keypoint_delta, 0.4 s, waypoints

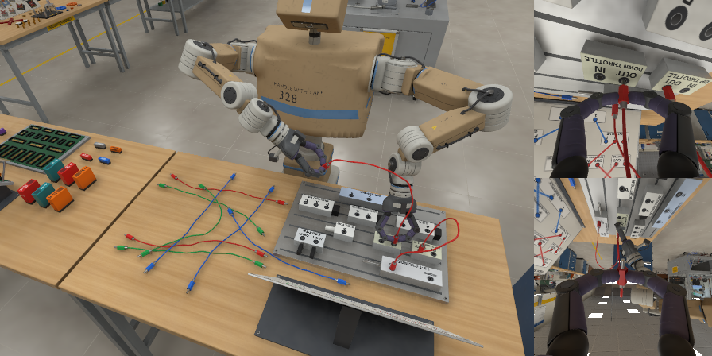R 134 588 665, 77 60 -21, 27 0 96, 7, tips 0 -12 130, 0 11 129. L 345 807 579, -4 89 -46, 100 1 -6, 8, tips 0 13 130, 0 -11 130. Base. Camera 871, -3 68 73, 100 4 0

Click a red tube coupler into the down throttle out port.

R500500500502500506498500493t500513493i500476478 L500505500492500501507501500t500484490i500524483 B500500500
